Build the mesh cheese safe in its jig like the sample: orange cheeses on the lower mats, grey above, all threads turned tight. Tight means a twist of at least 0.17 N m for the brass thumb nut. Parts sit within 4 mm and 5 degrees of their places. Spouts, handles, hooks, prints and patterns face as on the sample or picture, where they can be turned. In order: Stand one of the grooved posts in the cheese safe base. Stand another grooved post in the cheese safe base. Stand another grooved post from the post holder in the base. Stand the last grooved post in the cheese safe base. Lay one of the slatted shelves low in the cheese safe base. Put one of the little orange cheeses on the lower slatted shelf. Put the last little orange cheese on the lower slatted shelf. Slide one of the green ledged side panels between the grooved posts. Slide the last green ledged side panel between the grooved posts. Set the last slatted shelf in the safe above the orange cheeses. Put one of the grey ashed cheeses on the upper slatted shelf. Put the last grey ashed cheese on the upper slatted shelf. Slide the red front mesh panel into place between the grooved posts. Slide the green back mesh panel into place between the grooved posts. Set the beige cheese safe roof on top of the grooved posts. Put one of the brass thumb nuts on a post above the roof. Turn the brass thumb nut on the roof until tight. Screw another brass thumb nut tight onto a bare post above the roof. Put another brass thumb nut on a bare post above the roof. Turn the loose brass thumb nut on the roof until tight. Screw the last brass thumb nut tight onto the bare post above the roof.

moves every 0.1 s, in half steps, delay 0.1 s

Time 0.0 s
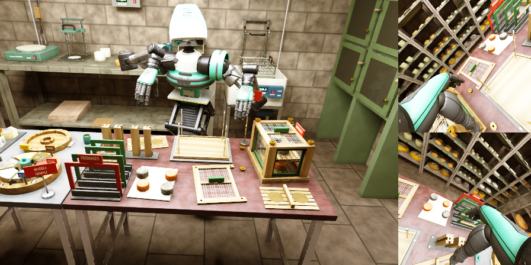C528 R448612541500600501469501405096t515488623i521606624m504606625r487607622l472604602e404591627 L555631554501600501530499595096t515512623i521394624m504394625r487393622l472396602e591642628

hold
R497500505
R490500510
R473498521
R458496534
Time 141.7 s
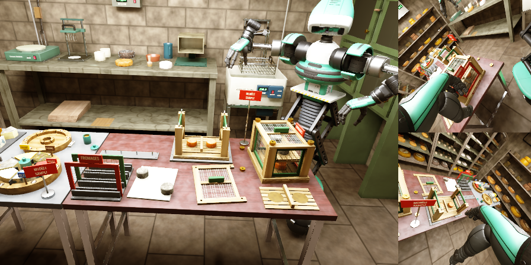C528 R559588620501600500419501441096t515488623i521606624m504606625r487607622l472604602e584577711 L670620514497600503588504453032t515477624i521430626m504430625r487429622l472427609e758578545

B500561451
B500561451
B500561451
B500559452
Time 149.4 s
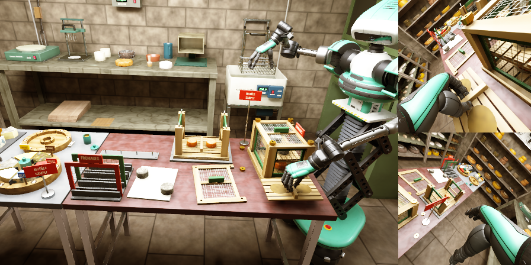C528 R587588613501600500403501476096t515488623i521606624m504606625r487607622l472604602e645577688 L601670467500600506599500488009t516467625i521442626m504443625r487446622l473447609e700592478

L501452504500502500500
L501430506t500483495i500512496
L501406508500504500500
L502394510500504500500e517454484
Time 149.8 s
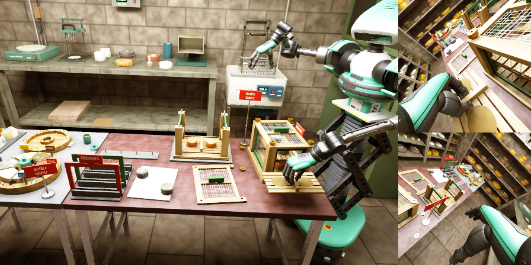C528 R587588613501600500403501476096t515488623i521606624m504606625r487607622l472604602e645577688 L601658468500600505599500486009t515467625i521442626m504443625r487446622l473447609e703586475

L503386514500506500500e520450488
L503384516500508500500e517456491
L502384520500510500500e509462494
L503390526500512500500e504464497
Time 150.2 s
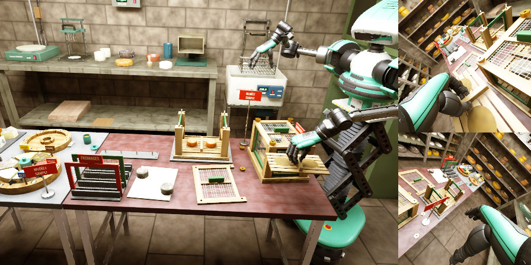C528 R588588613501600500403501476096t515488623i521606624m504606625r487607622l472604602e645577688 L601635471500600505598501481009t515467625i522442626m504443625r487446622l473447609e707577473

L501396538502516500500
L503406550502522500500
L506428566500528500500
L506440576500534500500
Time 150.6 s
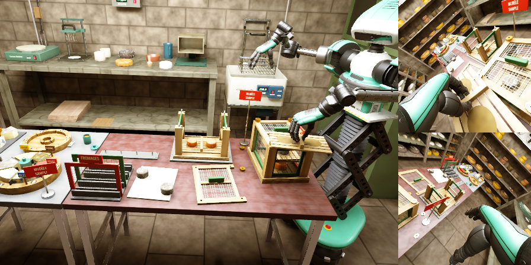C528 R588588613501600500403501476096t515488623i521606624m504606625r487607622l472604602e645577688 L602615483501600505593501464009t515467625i522442626m504443625r487446622l473447609e707572473

L508454584502538500500
L506458586502540500500
L507462590502540500500e478488512
L507464590500540500500m500502499e472484515
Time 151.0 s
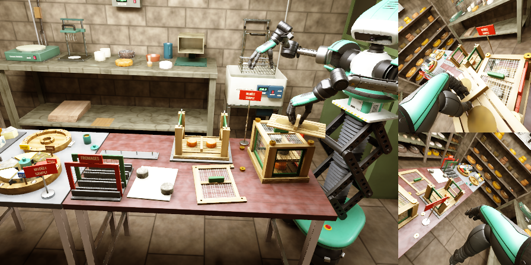C528 R587588613501600500403501476096t515488623i521606624m504606625r487607622l472604602e645577688 L603608498502600506582502443009t515467625i522442626m504443625r487446622l473447609e703570475

L507464590500540500500e469484518
L507464590502540500500e465490521
L507464590502540500500e462488525
L507466590502540500500
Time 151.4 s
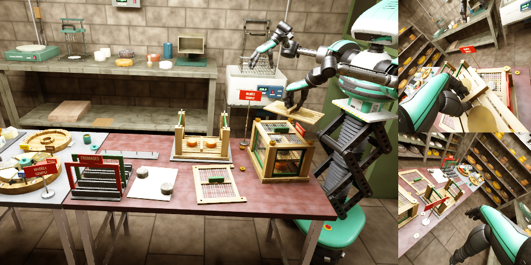C528 R587588613501600500403501476096t515488623i521606624m504606625r487607622l472604602e645577688 L604600519503600505560502420009t515467625i522442626m504443625r487446622l473447609e696567479

L507462590500540500500
L508464588500538500500
L508464588502538500500
L508466586502538500500e457484543
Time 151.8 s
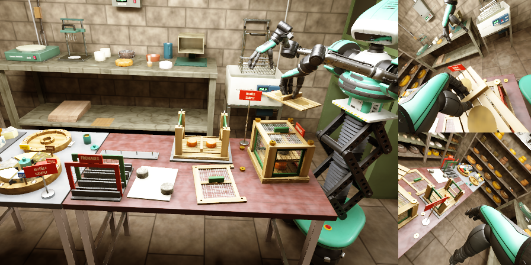C528 R588588613501600500403501476096t515488623i521606624m504606625r487607622l472604602e645577688 L606593537505600505536503407009t515467625i522442626m504443625r487446622l473447609e687565486

L506470576502534500500e458480545
L504474564500528500500
L504484544500520498500
L503484528500512500500
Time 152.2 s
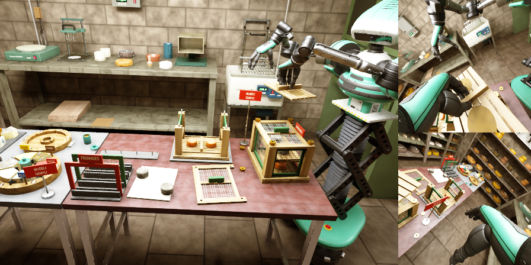C528 R587588613501600500403501476096t515488623i521606624m504606625r487607622l472604602e645577688 L606589548506600504519503402009t515467625i522442626m504443625r487446622l473447609e680562494

hold
L503498504
hold
Li499512495m500501499
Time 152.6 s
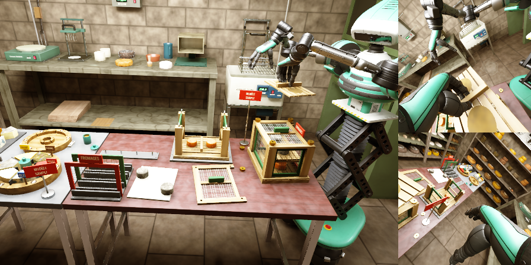C528 R588588613501600500403501476096t515488623i521606624m504606625r487607622l472604602e645577688 L606588549506600504517503402009t515467625i522442626m504443625r487446622l473447609e679562495

hold
B500499501
B500497503
B500493507
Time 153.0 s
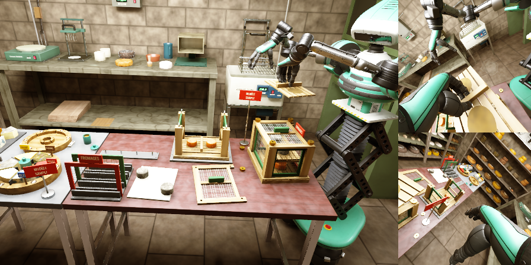C528 R587588613501600500403501476096t515488623i521606624m504606625r487607622l472604602e645577688 L606588549506600504518503402009t515467625i522443626m504443625r487446622l473447609e679562495

B500489512
B499485517
B499481520
B499478524
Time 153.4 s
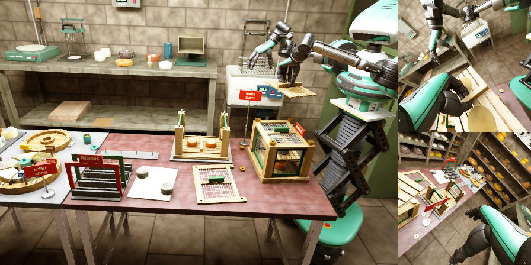C528 R586588612501600500404501472096t515488623i521606624m504606625r487607622l472604602e640577690 L607588549506600504522503402009t515467625i522443626m504443625r487446622l473447609e683562499

B500474528
B500471533
B500467536
B500464540
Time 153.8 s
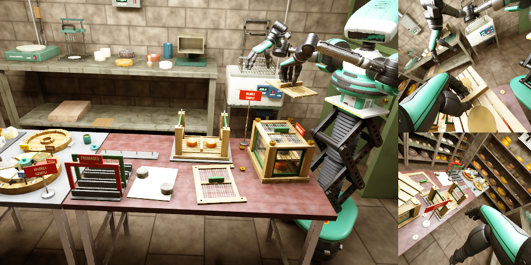C528 R581588611501600500407501462096t515488623i521606624m504606625r487607622l472604602e629577693 L609588550505600505532503405009t515467625i522443626m504443625r487446622l473447609e688562506

B500461543
B500458547
B499455550
B500452553
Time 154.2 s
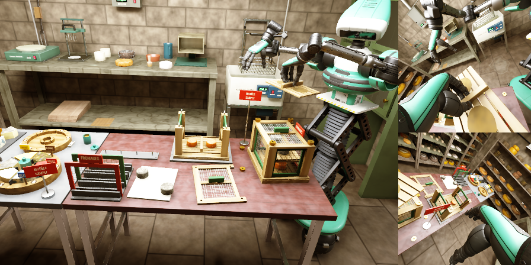C528 R577588608501600500412501452096t515488623i521606624m504606625r487607622l472604602e612577696 L612588552504600505542503410009t515467625i522443626m504443625r487446622l473447609e696562518

B500449555
Li498513495m500501500r500504498 B501447558
B500444561
B501442564
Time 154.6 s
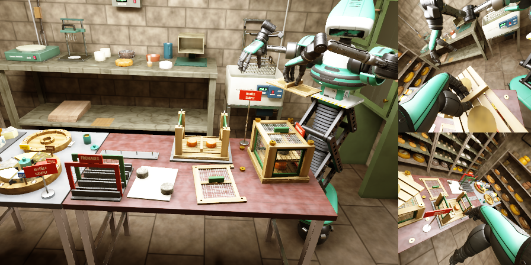C528 R571588605501600500421501438096t515488623i521606624m504606625r487607622l472604602e592577696 L614588554504600506557503418009t515467625i521443626m504443625r487447622l473447609e703562535

B501440566
B501439567
B501438569
B501436571
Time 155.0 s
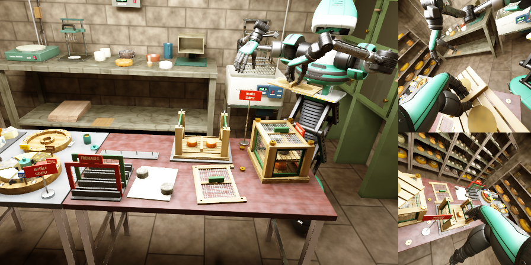C528 R564588599501600500434501425096t515488623i521606624m504606625r487607622l472604602e568577693 L617588558502600507571503430009t515467625i520443626m504443625r487447622l473447609e707562555

B502435572
B501434573
B502433573
B501433574
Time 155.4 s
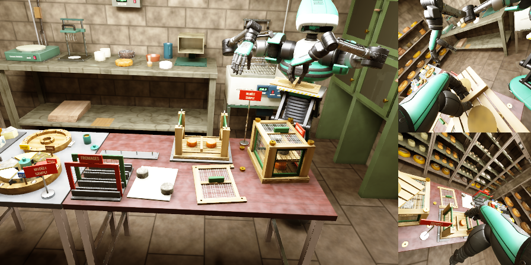C528 R559588591500600500451501413096t515488623i521606624m504606625r487607622l472604602e544577684 L619588561501600507584503446009t515467625i520443626m504443625r487447622l473447609e708562578

B502433574
B501433575
B502432574
B501433573
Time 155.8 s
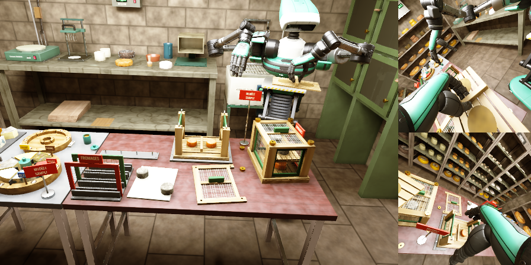C528 R556588582500600501471501404096t515488623i521606624m504606625r487607622l472604602e521577670 L620588566499600507593503464009t515467625i520443626m504443625r487447622l473447609e704562600

B502434572
Lt499483494 B501435572
B501436571
B501437570
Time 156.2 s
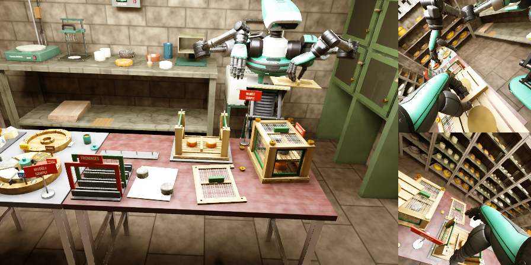C528 R554588572500600501493501400096t515488623i521606624m504606625r487607622l472604602e502577652 L620588571498600507599503486009t515467625i520443626m504443625r487447622l473447609e696562621

B501439568
B501440566
B501442563
B501444561
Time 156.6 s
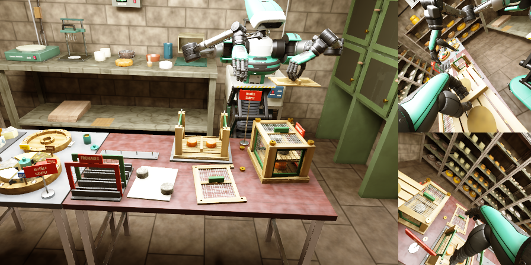C528 R554588565500600501509501400096t515488623i521606624m504606625r487607622l472604602e488577632 L620588574497600506600503503009t515467625i520443626m504443625r487447622l473447609e684562638

B501447559
B500449556
B500452553
B500455550
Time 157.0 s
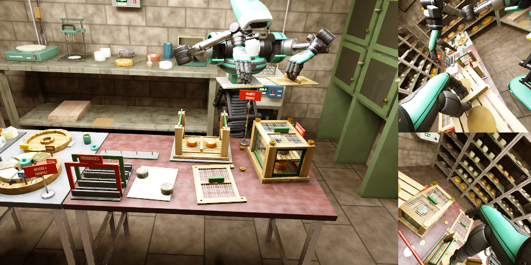C528 R555588557500600501525501403096t515488623i521606624m504606625r487607622l472604602e480577614 L619588577496600506598503519009t515467625i520443626m504443625r487447622l473447609e672562651

Lt500483495i500512496m500500501 B500458547
B500460544
B499463540
Lm500504497 B499467536
